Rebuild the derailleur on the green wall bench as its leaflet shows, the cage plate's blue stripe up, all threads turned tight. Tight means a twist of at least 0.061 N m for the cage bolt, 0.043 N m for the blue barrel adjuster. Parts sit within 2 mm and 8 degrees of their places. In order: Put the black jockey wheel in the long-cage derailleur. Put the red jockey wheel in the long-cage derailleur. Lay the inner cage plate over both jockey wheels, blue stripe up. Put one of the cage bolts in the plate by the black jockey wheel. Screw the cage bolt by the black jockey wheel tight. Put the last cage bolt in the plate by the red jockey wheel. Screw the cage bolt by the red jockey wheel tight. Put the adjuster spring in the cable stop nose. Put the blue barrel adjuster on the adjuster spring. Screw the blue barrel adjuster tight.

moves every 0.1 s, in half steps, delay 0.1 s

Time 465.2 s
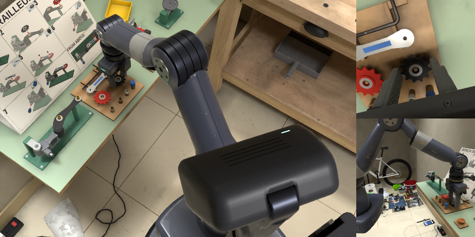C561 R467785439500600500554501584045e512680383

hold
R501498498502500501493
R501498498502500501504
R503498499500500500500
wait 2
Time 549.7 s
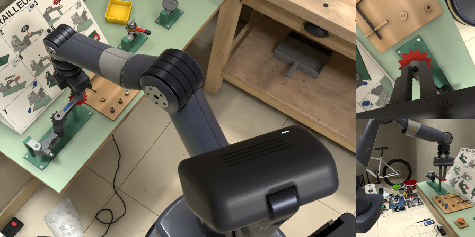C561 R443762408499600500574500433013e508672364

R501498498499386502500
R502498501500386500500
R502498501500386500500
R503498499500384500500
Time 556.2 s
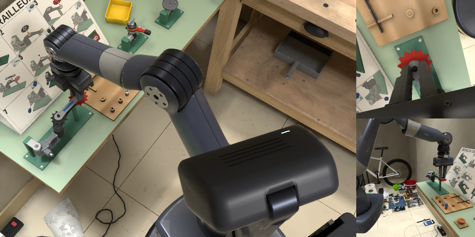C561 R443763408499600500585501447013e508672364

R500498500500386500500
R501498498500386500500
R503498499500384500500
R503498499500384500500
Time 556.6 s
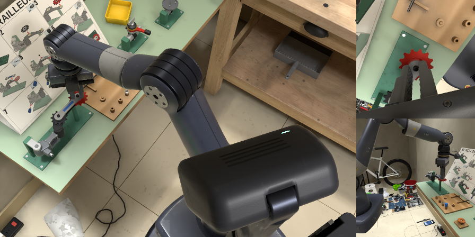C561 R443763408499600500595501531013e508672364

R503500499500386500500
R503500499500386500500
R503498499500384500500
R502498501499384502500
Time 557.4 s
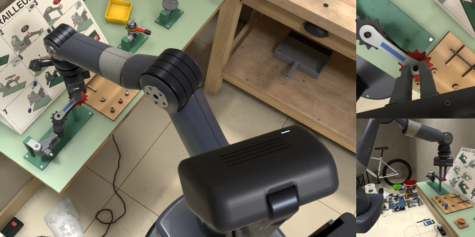C561 R443763408499600500443500582013e508672364

R502498501500386500500
R502500501500384500500
R503500499500384500500
R503498499499412502500
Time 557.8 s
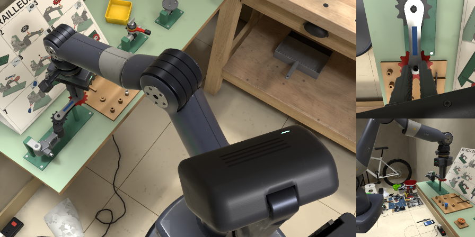C561 R443763409499600500402499520013e508672364

R503498499499456502500
hold
hold
hold
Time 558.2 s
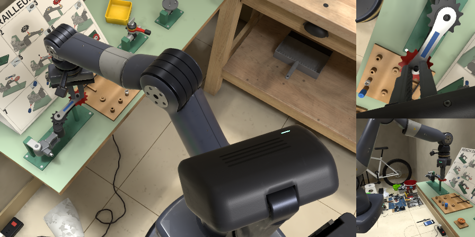C561 R443763408499600499402499479013e508672364

hold
R501496498502500501487
hold
R503498499500500500500
hold
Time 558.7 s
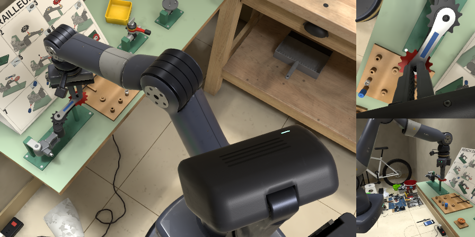C561 R443762408499600500402499479007e508672364

R502498501500510500500
R502498501500550500500
R502498501500594500500
R502498501500612500500
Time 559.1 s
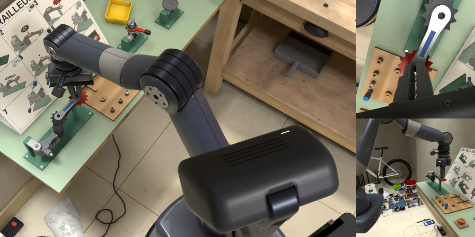C561 R443762408499600500400499505006e508672364

R504498500500616500500
R504498500500618500500
R504498500498618499500
R504498500498616499500
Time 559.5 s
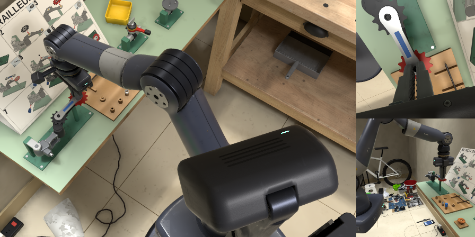C561 R442762408498600500433499574006e508672364

R504498500501618498500
R504498500501616498500
R504498500498618499500
R505498498498618499500
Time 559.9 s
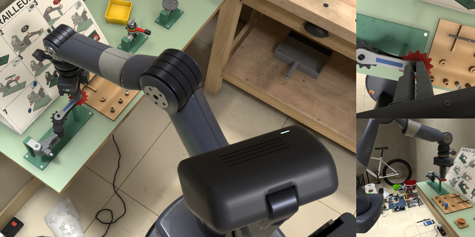C561 R442762409499600500515500599006e508672364

R505498498500618500500
R504498497500616500500
R504498497498618499500
R504498497498618499500
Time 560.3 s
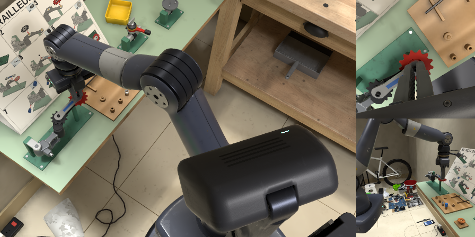C561 R443763409499600500586501551006e508672364

R504498497500620500500
R504498497500616500500
R504498497500616500500
R504498497500620500500
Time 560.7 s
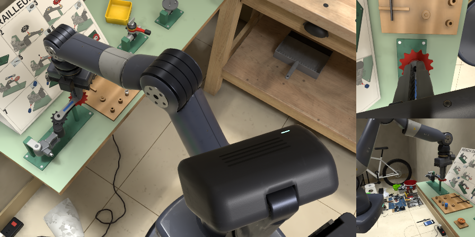C561 R443763409499600500594501465006e508672364

R503498499500618500500
R503498499499616502500
R503498499499620502500
R501498498500620500500
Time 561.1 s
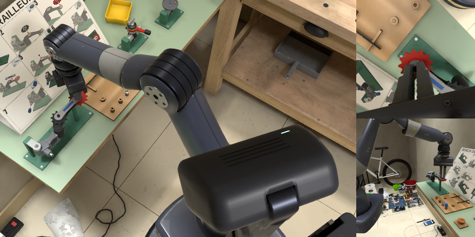C561 R443763409499600500531500405007e508672364

R501498498500610500500
R503498499500568500500
R503498499
hold
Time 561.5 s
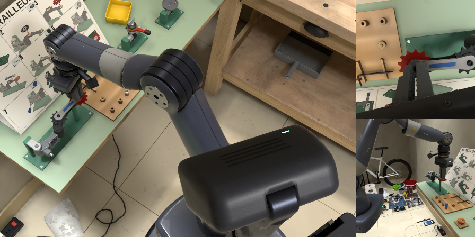C561 R443763408499600500459500409007e508672364

R503498499500502500500
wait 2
R503498499500500500510
R503498499500500500509
hold
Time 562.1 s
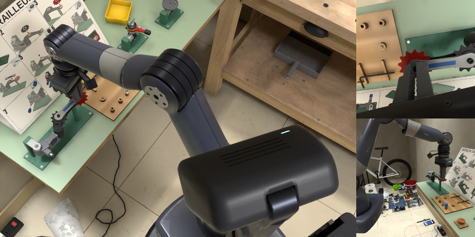C561 R443763408499600500458500409012e508672364

hold
hold
hold
R507484504500486500500
R514472507500466500505
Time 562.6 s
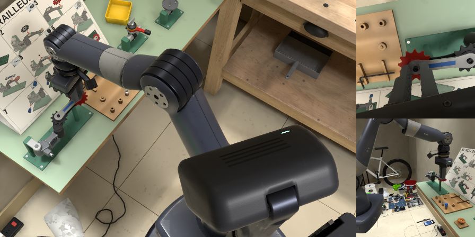C561 R443761409499600500461500408016e508671364

R527478512500440500500
R536492517500420500500
R541500521499410502500
R542504522499406502500
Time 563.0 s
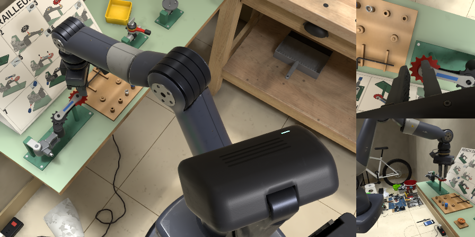C561 R449759412499600500508500400021e511670364

R542508522500408500500
R542510522501406498500
R541510521500408500500
R541512521500408500500
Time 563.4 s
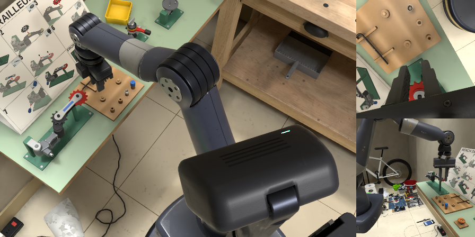C561 R457761417499600500570500429021e515668365

R541514521500406500500
R539516520500408500500
R537516520500410500500
R537518520500408500500
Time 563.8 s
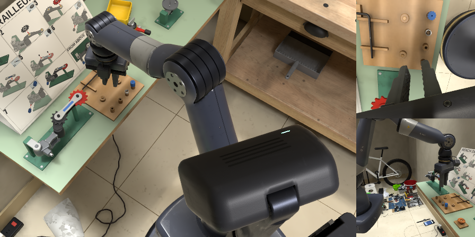C561 R466764422499600499600501491021e518668367

R536524517500406500500
R534526518501408503500
R528530515501412503500
R521530511500418500500
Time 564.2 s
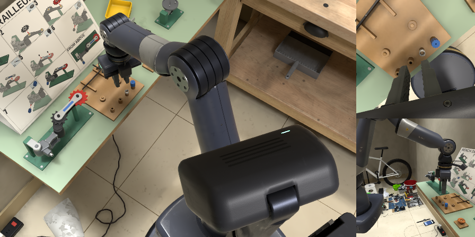C561 R473770426498600500582502557021e521668370

R513528505501442498500
R506524501500468500500
R503514499500486500500
hold
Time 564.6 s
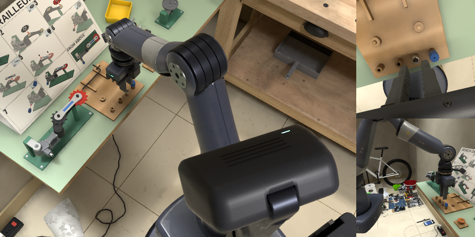C561 R475776427499600499555501583021e520670373

hold
hold
hold
R501516498
R500534500
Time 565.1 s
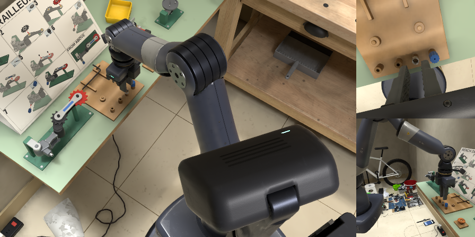C561 R475776428499600500555501584021e520670373

R502536501
R503526499
R503514499
hold
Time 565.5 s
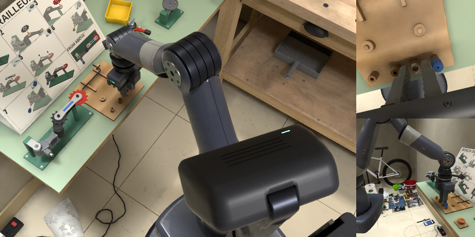C561 R475784428499600499555501584021e518673376

hold
R501498498500500500488
hold
hold
hold
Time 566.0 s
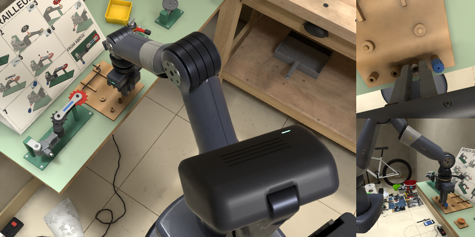C561 R475784428499600499555501584013e517673376

hold
R502498501502500501496
hold
R501500498
R501500498
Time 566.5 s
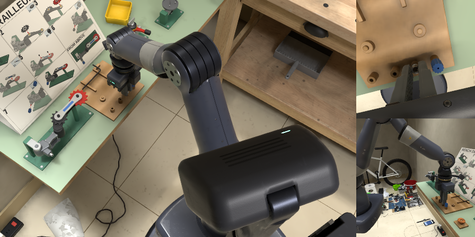C561 R475784428499600500555500584012e517673376

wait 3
R500500500
hold
hold
R499474497500492491500
R500448491501484480500
R501436473503468461500
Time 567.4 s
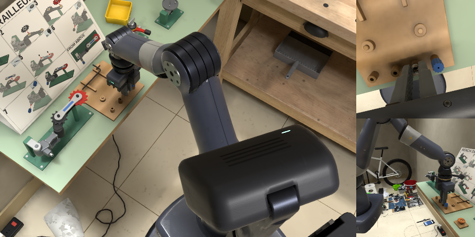C561 R475782427502600500553499585012e517672375

R498436456505452444500
R494442443508442434500
R492456435510440433500
R490470434514440435500
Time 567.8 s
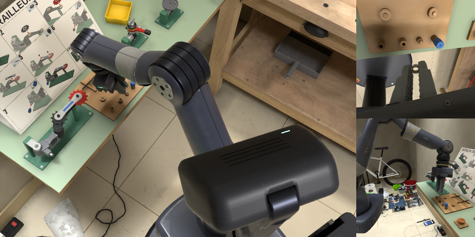C561 R474769419537592511519481596012e510672367

R490476434516440436500
R489482435518438440500
R486486436518436444500
R482492439519434447500
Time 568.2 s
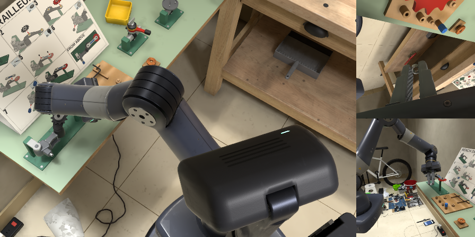C561 R472763404562564546462473589012e498674354

R481494438523432449500
R478498439525430452500
R477500440525428457500
R473504443523428460500
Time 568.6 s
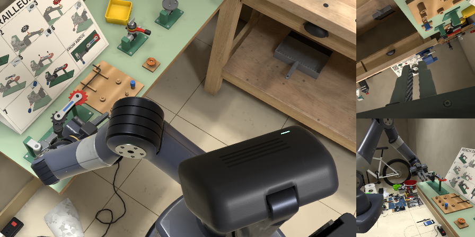C561 R467762390546530584416485552012e491677338

R469508443524424463500
R464510445525422466500
R459514449522422471500
R449520455520418474500
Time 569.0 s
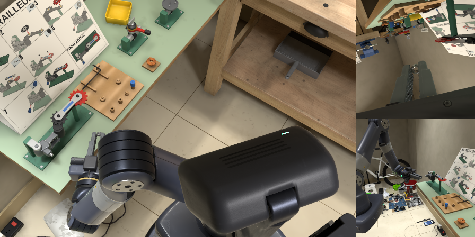C561 R461764378497505600400507497012e488681324

R443524463518418475500
R436526475515420481500
R434528488510426485500
R445526498507440488500
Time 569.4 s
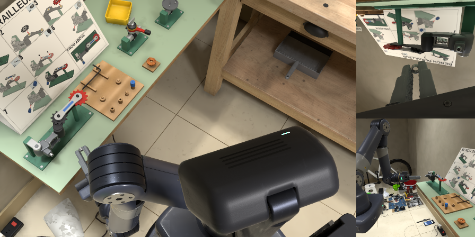C561 R448769369440497580423528443012e483686322

R460518504504456493500
R478508507502474496500
hold
R500498504
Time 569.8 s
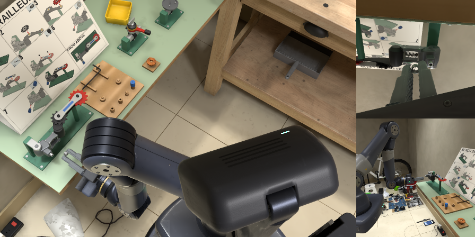C561 R439773368416499554449535422012e479690337

hold
hold
hold
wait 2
R501498503
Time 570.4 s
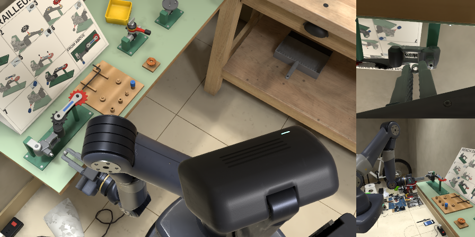C561 R439773369416499555448535422012e479690337

hold
R504498502
hold
R502498501
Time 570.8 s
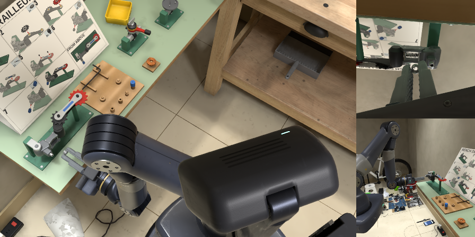C561 R439773369416499555448535422012e479690338

R500498500
R486496488
R469494473497498501500
R466494478
R473494495
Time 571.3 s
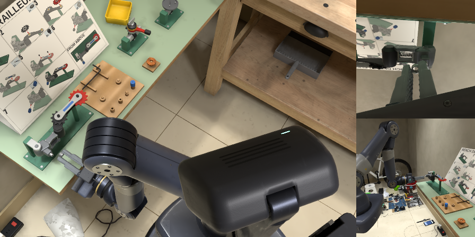C561 R434772365416499554449534421012e480688334

R480498508
R485500510
hold
R498498504
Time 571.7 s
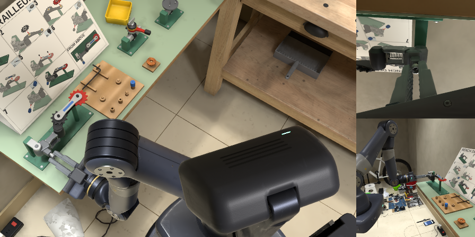C561 R430772366416500554449534421012e481688335

hold
hold
R499498502499500502510
R499498502499500502509
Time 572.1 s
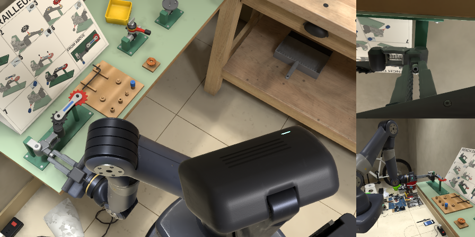C561 R430772366416500554449534421012e481688335

hold
hold
hold
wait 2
R523496490503506499500
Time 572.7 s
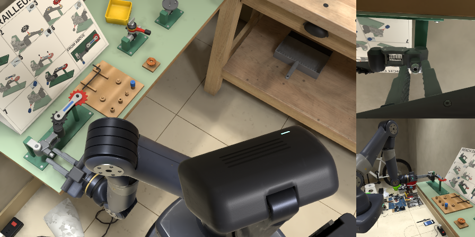C561 R430772367416499554449533421021e481688335

R548492482505516498503
R563484492510540494500
R572478509515562490500
R575474526512576486500
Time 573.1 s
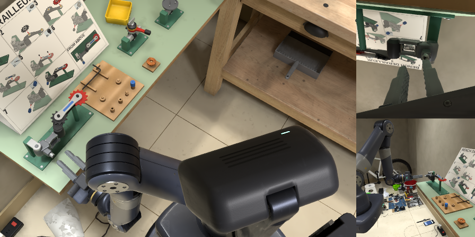C561 R440770365429499570435539435024e482687326

R575476542508586481500
R567480553497588480500
R559484560486590479500
R553486566475586482500
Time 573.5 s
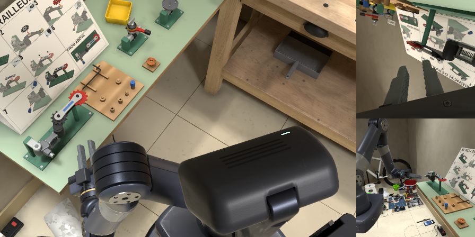C561 R455765374483503599416552484024e487683320

R550488569466582487500
R546490572456576493500
R543492572446572499500
R540494575441564510500
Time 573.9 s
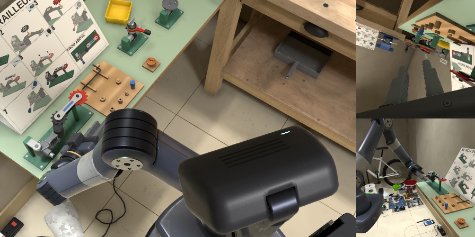C561 R464763390542530586423561517024e490679335

R538498579439558522500
R538500583438548533500
R537502585438540544500
R537508589445530557500
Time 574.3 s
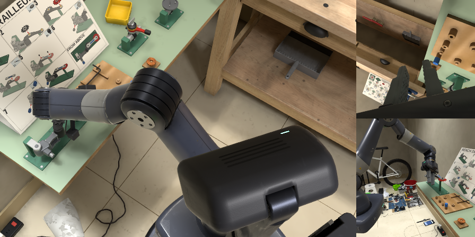C561 R473763410557576532418553520024e503673359

R533514592454522566500
R530524588466516568500
R525534581479510566500
R518538559488506553500
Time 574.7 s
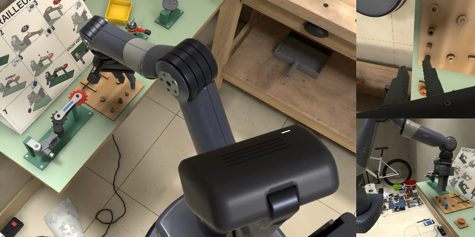C561 R478768430515599502403514522024e518670372

R510534532496502534500
R502524510501500516500
R502510501
hold
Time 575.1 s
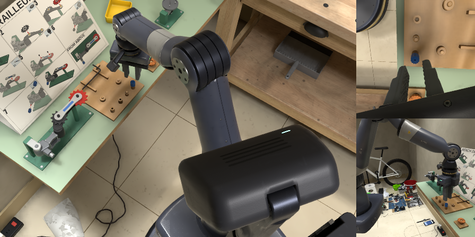C561 R479773435499600500403499523024e522671376

hold
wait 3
R502500496
R500500496
hold
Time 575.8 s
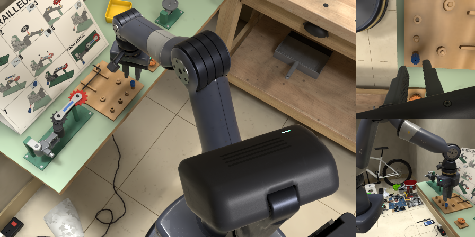C561 R480773434499600500403499522024e522671375

hold
R502514501
R502528501
R503530499
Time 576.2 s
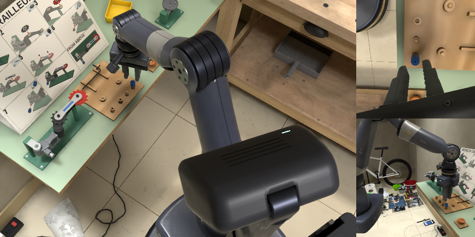C561 R479775434499600500403499522024e521671376

R501526498499500502500
R500522500
R502516501
R503508499
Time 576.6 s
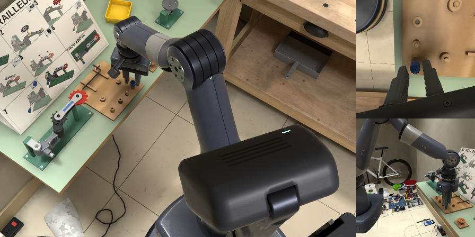C561 R479781435499600500403499523024e520673379

hold
hold
R501498498500500500486
hold
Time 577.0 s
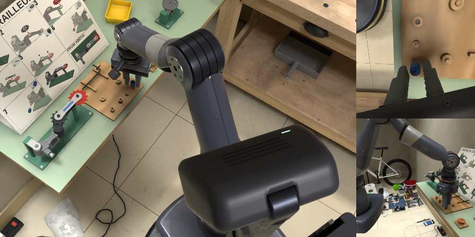C561 R479782434499600500403499523024e519674379

hold
hold
R502498501500500500495
R502498501500500500495
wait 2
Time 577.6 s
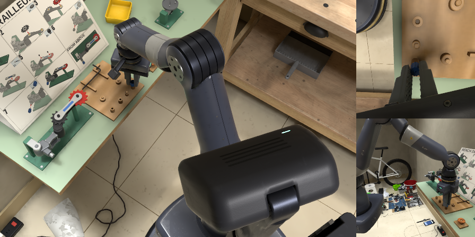C561 R479782435499600499403499523014e519674379

R500474496501500494500
R499450488502498483500
R497434462504496457500
R493432435511492431500
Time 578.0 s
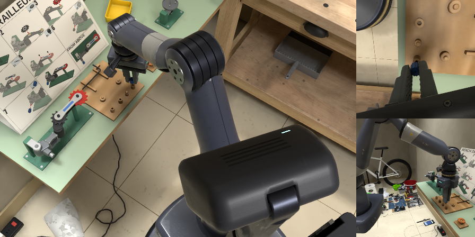C561 R479775432509600501403509521014e519672376

R488442419527486424500
R486458411539482426500
R482472409549474433500
R479482412556464441500
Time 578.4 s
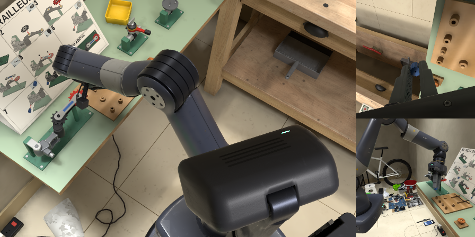C561 R476764414557578526418554520014e506673364

R477488415563456454500
R475492419564448468500
R475496423559438482500
R473500427554434492500
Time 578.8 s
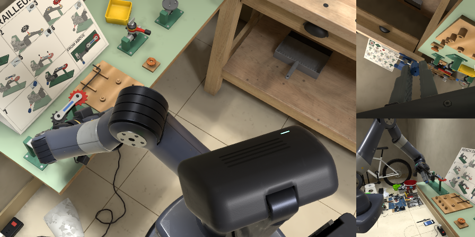C561 R471762396556535575429567522014e493677346

R469504430546428502500
R467508430540422510500
R462512435528418515500
R457516439519416519500
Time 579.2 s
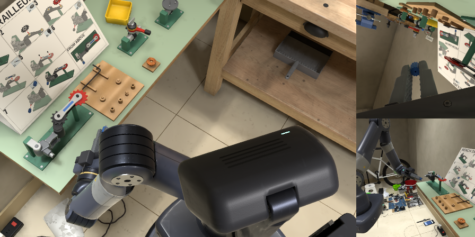C561 R464763380504505600419559500014e489680328

R450518449508416523500
R441522453500414522500
R438526467488420519500
R435530477483424516500
